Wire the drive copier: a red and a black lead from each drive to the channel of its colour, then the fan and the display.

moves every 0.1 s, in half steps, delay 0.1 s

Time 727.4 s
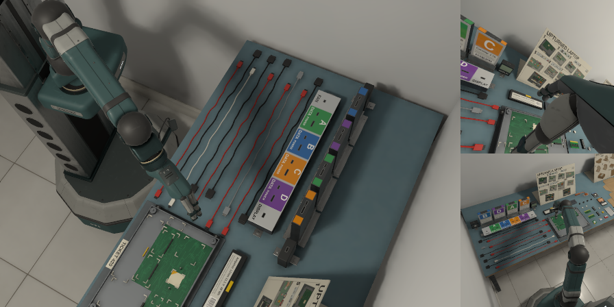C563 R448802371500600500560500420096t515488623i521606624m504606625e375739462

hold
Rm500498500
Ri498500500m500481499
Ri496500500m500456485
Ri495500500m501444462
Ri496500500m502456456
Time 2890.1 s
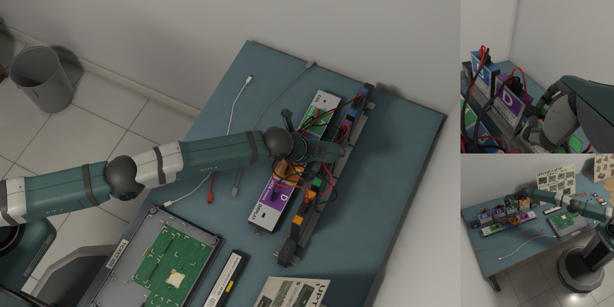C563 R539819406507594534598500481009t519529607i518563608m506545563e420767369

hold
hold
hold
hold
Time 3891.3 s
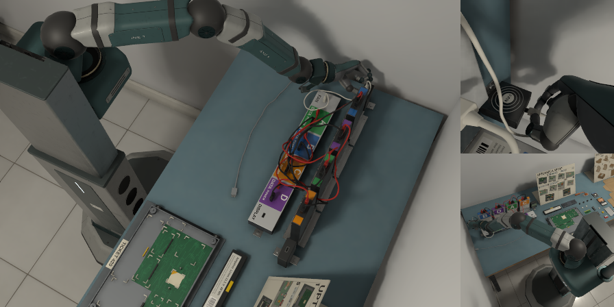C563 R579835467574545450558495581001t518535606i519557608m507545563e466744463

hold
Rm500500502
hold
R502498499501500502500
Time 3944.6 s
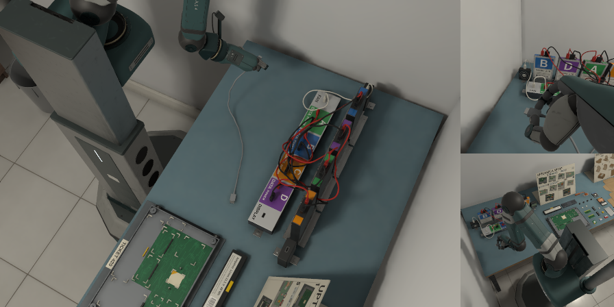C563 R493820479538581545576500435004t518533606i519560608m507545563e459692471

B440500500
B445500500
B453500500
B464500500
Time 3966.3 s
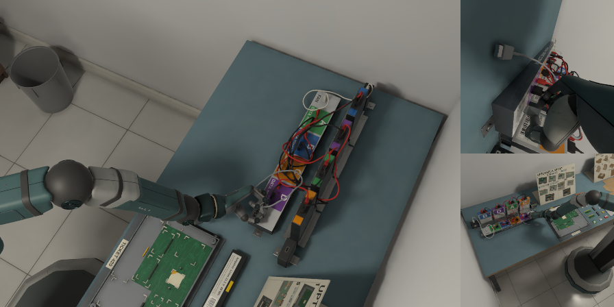C563 R500843374579548462547495588004t518533606i518559608m507545563e399742356

hold
hold
hold
R500500500500500500500
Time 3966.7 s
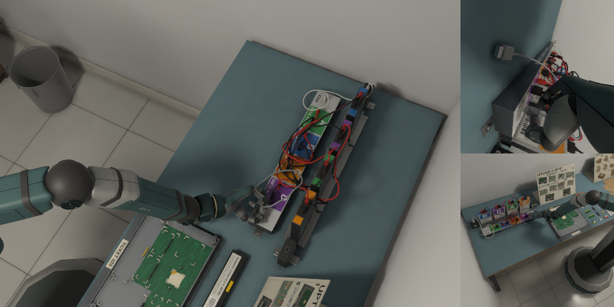C563 R500843374579548462547495588004t518533606i518559608m507545563e399742356

hold
hold
hold
hold
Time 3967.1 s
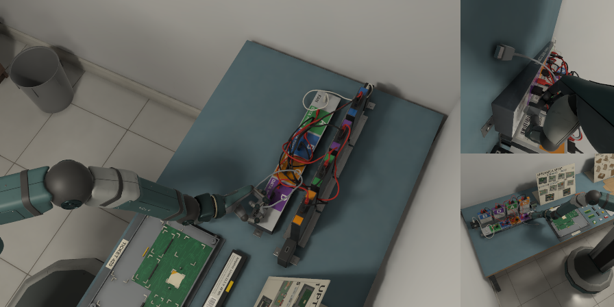C563 R500843374579548462547495588004t518533606i518559608m507545563e399742356

hold
hold
hold
hold
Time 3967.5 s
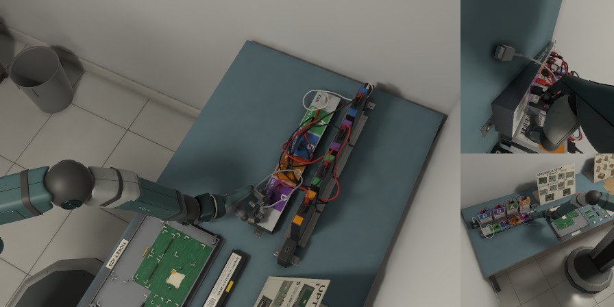C563 R500843374579548462547495588004t518533606i518559608m507545563e399742356

hold
hold
hold
hold
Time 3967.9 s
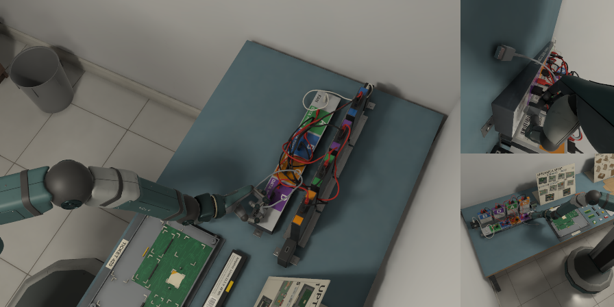C563 R500843374579548462547495588004t518533606i518559608m507545563e399742356

hold
hold
hold
R500498500500500503500
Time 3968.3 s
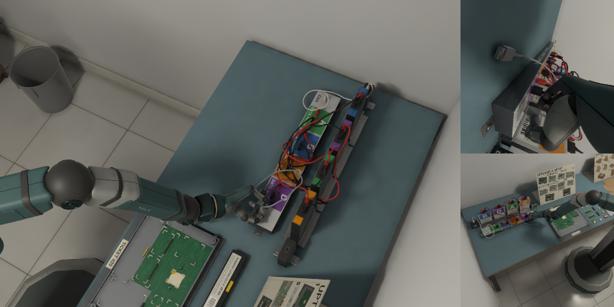C563 R500843374579548462547495588004t518533606i518559608m507545563e399742356

R499498498498500507500
R499498498497500510500
R500500497499500508500
R500502497
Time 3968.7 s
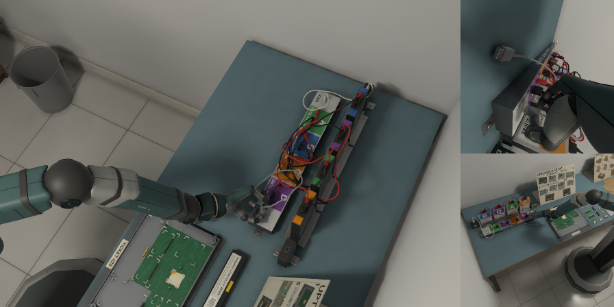C563 R499843374576552461547498588004t518533606i518559608m507545563e399741356

R500502500
R500502500
R500502500
hold
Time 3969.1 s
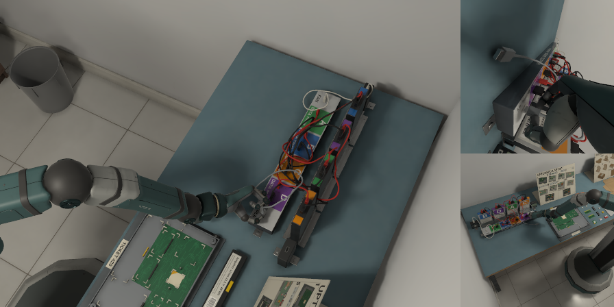C563 R499843373576552461547498588004t518533606i518559608m507545563e399741355

hold
hold
hold
hold
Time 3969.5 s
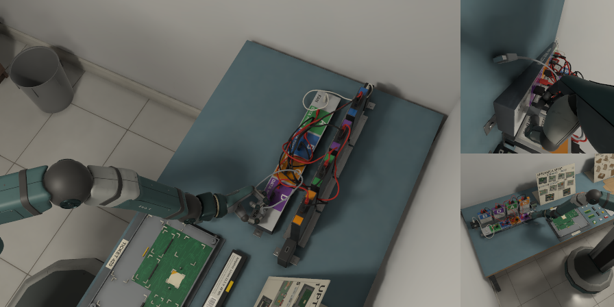C563 R499843373576552461547498588004t518533606i518559608m507545563e399741355

hold
R500498500499498498500
R498494501498498497500
R498494501496498495500
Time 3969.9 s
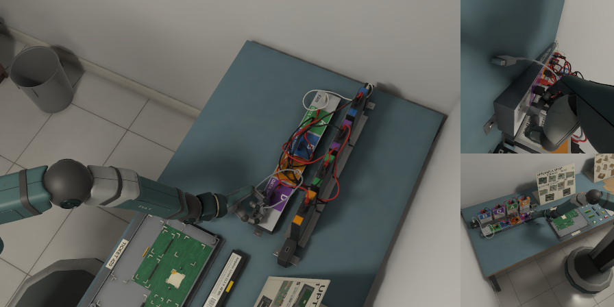C563 R499843373576551461547499588004t518533606i518559608m507545563e398741356

R501498502
R500502500
R500504500
hold
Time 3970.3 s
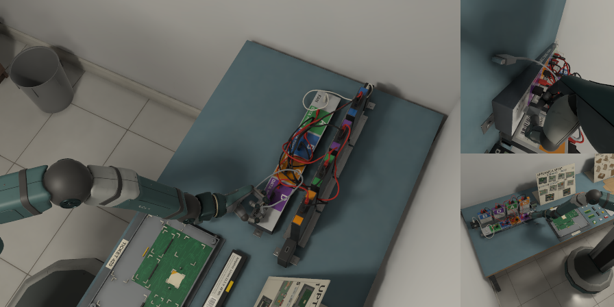C563 R499843374577550461546499589004t518533606i518559608m507545563e399741356

R500502500
hold
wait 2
R500498500503500498500
R500496500505502496500
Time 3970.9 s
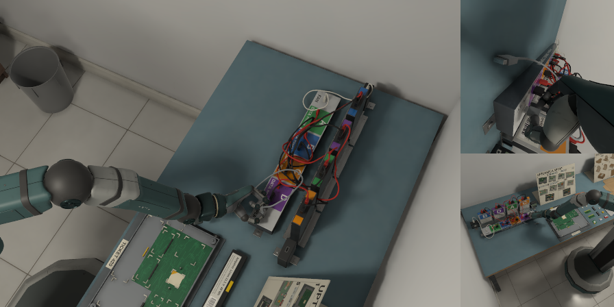C563 R500843374577550461546499589004t518533606i518559608m507545563e399742356

R499496498505502496500
hold
R500500500502500499500
R500502500
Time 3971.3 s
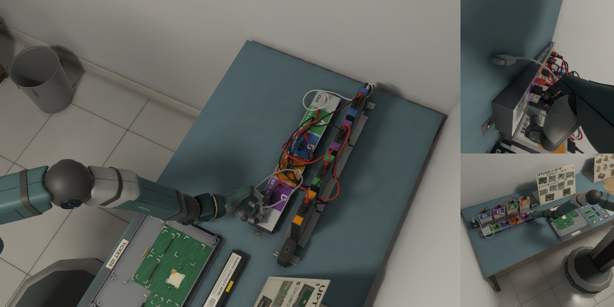C563 R499843373578549461547495588004t518533606i518559608m507545563e399742356

R500504500
hold
R500502500
hold
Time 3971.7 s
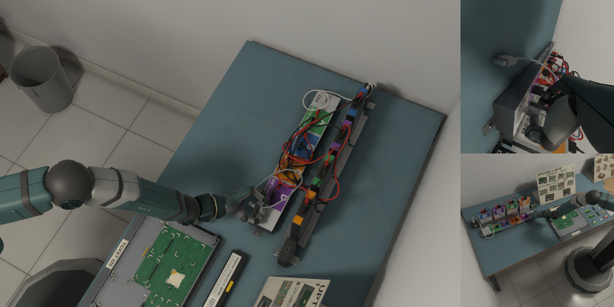C563 R499843374578549461547495588004t518533606i518559608m507545563e399742356

hold
hold
R502496499501500502500
R502494499502502503500
R502496499504502505500
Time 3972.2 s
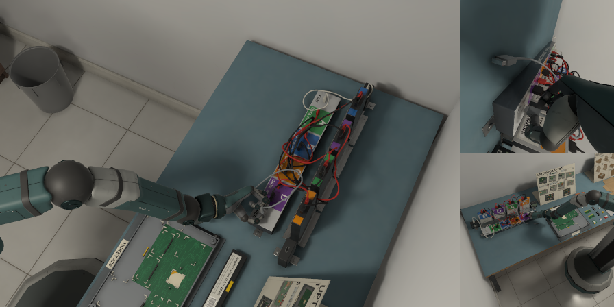C563 R500843373577550461547495588004t518533606i518559608m507545563e399742355

hold
hold
R500502500
R500504500
hold
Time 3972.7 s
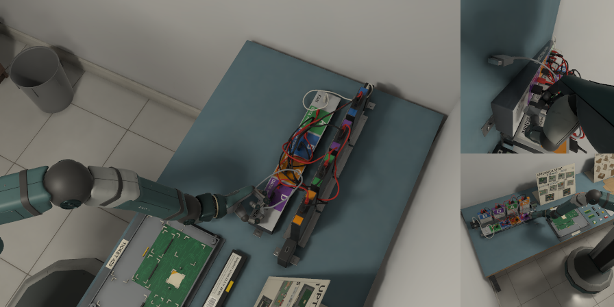C563 R500843373577552461548495588004t518533606i518559608m507545563e399742355

R500502500
hold
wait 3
R499502498
Ri500496498m500500501
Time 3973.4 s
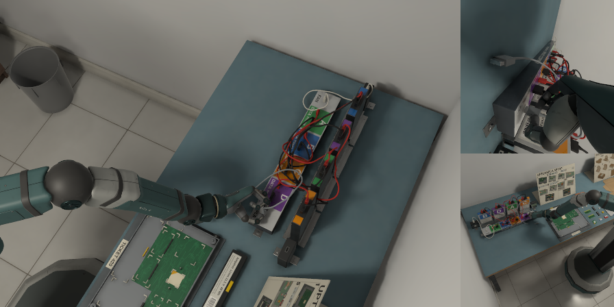C563 R500843373577551461548495588004t518533606i518559608m507545563e399742355

R500504500
hold
hold
R501500502
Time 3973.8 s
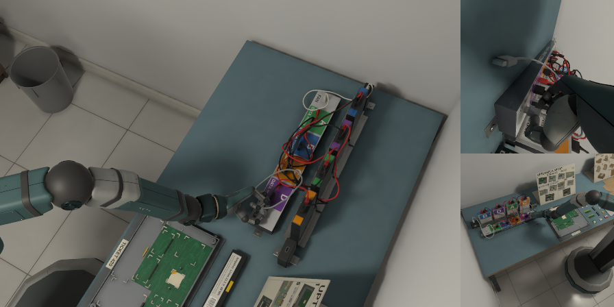C563 R500844373577551461548495588004t518533606i518559608m507545564e399743355

R501502502
R498502501
R497502500
R498502497i501495498
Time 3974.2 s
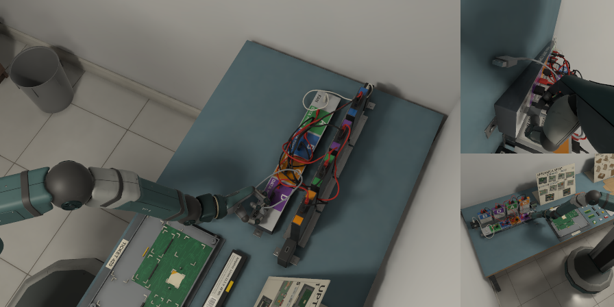C563 R500844374577552461548495588004t518533606i518560608m507545564e399743355

hold
R502502499
Rt501505498i501494498
Rt501506497i501493497m500500499
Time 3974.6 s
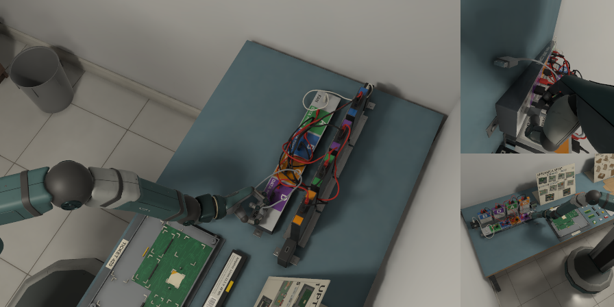C563 R500844373577551461548495588004t517533606i518560608m507545564e399743355

hold
Rt501507497i501492496
Rt501508497m500500499
hold
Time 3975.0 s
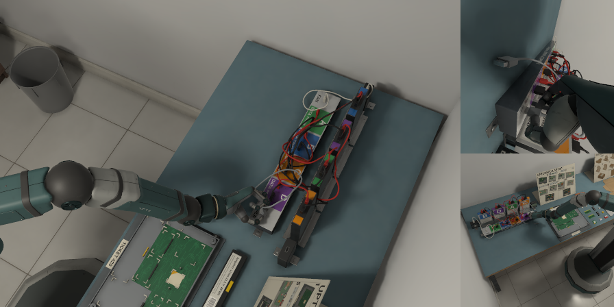C563 R500844373576552461548495588004t517533606i518559608m507545563e399743355

hold
hold
R501500502
hold
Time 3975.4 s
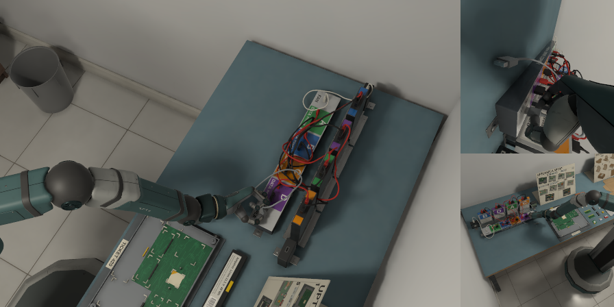C563 R500844373576552461548495588004t517533606i518559608m507545563e399743355

R501500504
hold
R497500502
R498502501
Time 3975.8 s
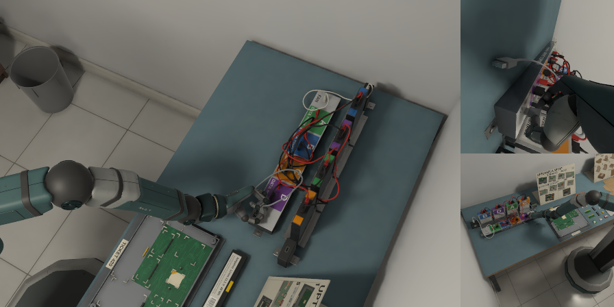C563 R499844374577552462548495588004t517533606i518559608m507545563e399743356

hold
R502502499t502507497
Rt502508496
R502502499
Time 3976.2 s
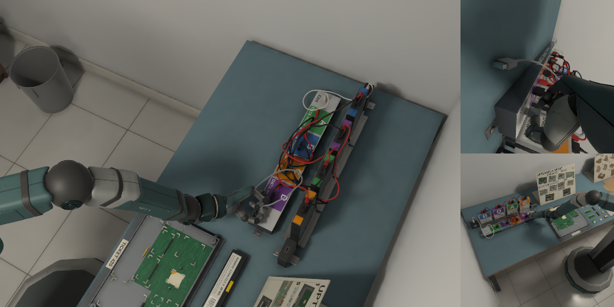C563 R499844374577552462548495588004t517533606i518559608m507545563e399743356

hold
hold
R502500499
R500496500
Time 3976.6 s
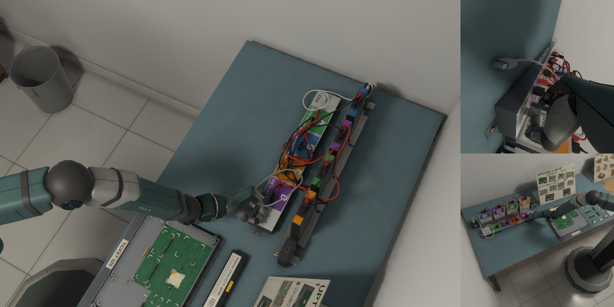C563 R499844374577552462548495588004t517533606i518559608m507545563e399743356

R500494500
R500494500t502505497i501494497
Rt501503498i501496498
Rm500500501
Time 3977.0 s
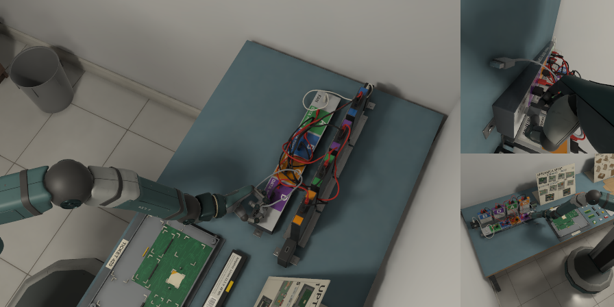C563 R499843374577552462548495588004t518533606i518559608m507545563e399742356

R500498500m500500502
hold
R500498500500500503500
R502498499499500508500
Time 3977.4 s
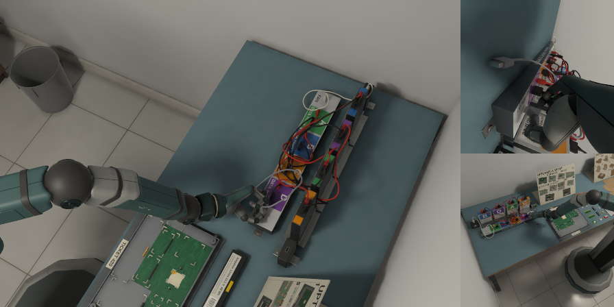C563 R499843374576552462548495588004t518533606i518560608m507545565e399741356

R502496499500502513500
R502496499501502514500
R500498497500502513500
R499502498
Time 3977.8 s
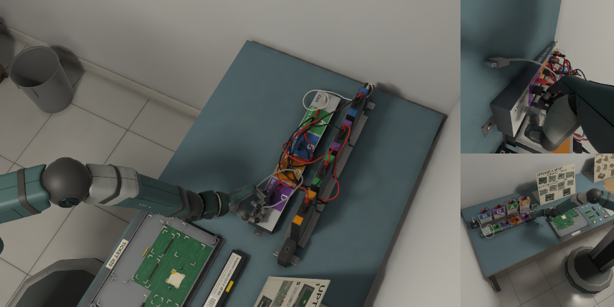C563 R499843373571559460549500587004t518533606i518560608m507545565e398739355

R500504500500500503500
hold
R500502500
hold
hold
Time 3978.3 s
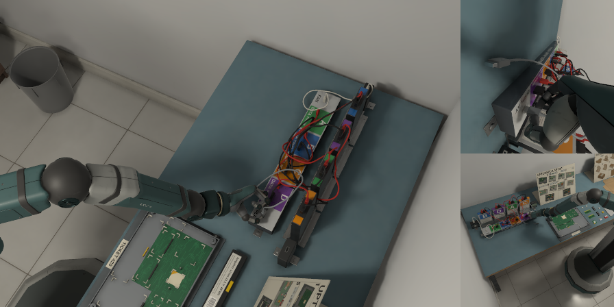C563 R499844373570560460549500587004t518533606i518560608m507545565e398739355

hold
R500498500499500498500
R498496501498498497500
R500496503498498494500
hold
R500502500499500498500
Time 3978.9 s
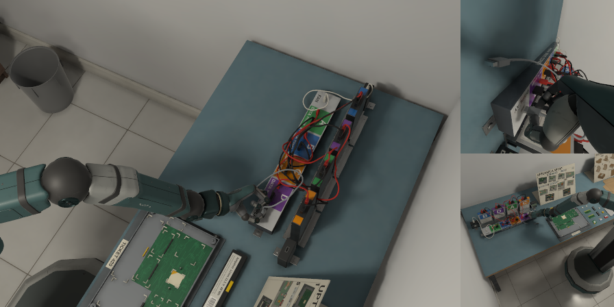C563 R499843374572557460548500588004t518533606i518560608m507545565e398739355

hold
R500504500
hold
R500502500500500500500
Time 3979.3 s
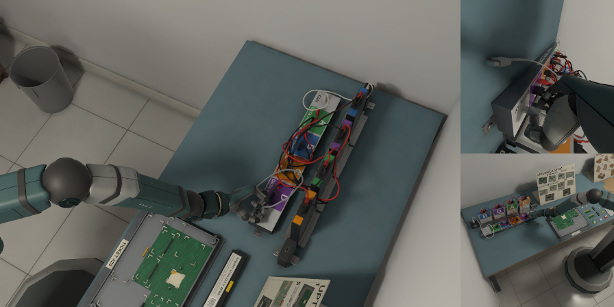C563 R500844374572557460548500588004t518533606i518560608m507545565e398740355

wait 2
R500498500499500498500
R500494500498498497500
R500496500496498495500
hold
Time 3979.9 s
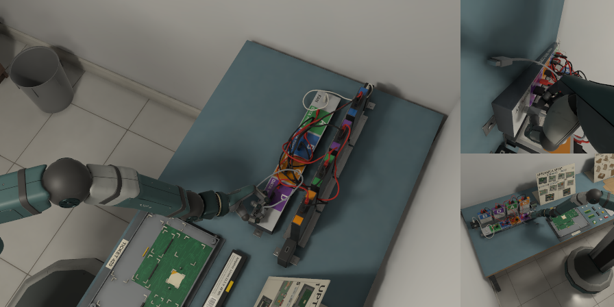C563 R500843374573555460547501588004t518533606i518560608m507545565e398740356

R499502498
R500502500
R500502500
R500502500
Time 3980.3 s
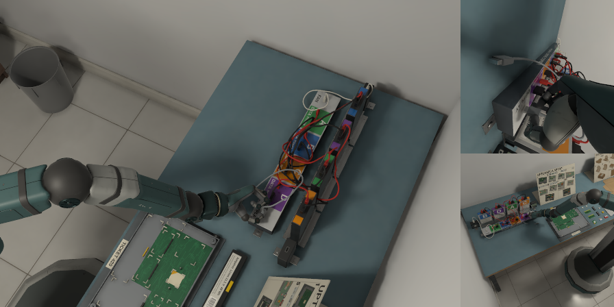C563 R500843374574554460547501588004t518533606i518560608m507545565e398740356

hold
hold
hold
R500502500
hold
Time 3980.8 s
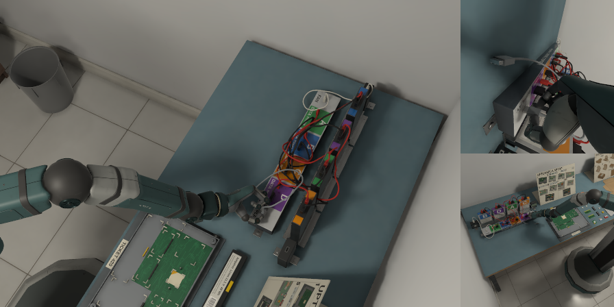C563 R500844374574554460547501588004t518533606i518560608m507545565e399741355

R500502500
R500502500t499503499i501495498
hold
R501502502
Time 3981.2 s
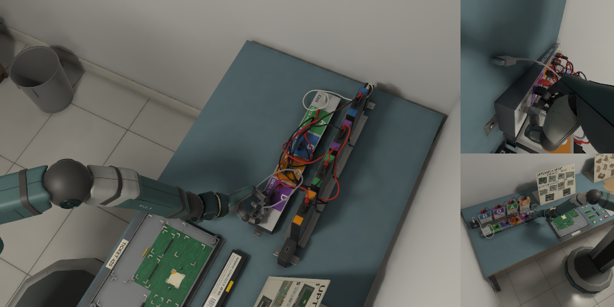C563 R500844373574554460547501588004t518533606i519559608m507545565e399741355

hold
hold
R498502501t501504498
R497502500t501505498i501494497m500500499
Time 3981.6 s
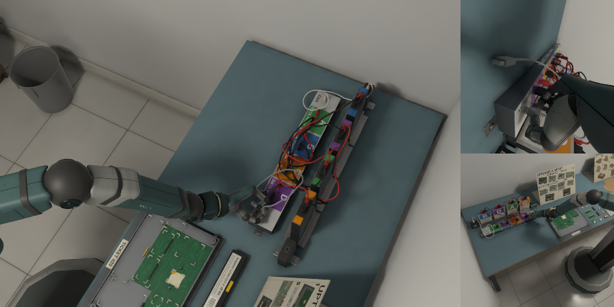C563 R500844374574554460547501588004t517533606i519559608m507545565e398741356

Rt501506498i501493497
R500502497t501506497i501493496
Rt501507497i501492496m500500499
R502502499t501508497
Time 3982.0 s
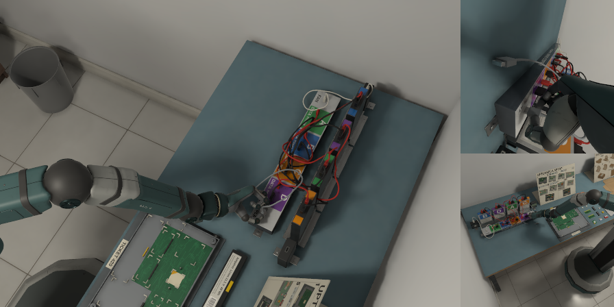C563 R500844374574554460547501588004t518533606i518559608m507545564e399741355

hold
R500502500
hold
hold
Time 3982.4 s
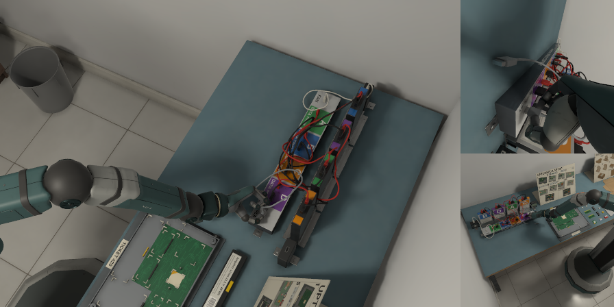C563 R499844374574554460547501588004t517533606i518559608m507545563e399741356

hold
R501500502
hold
R502500503
R500500503t501507497i501493496
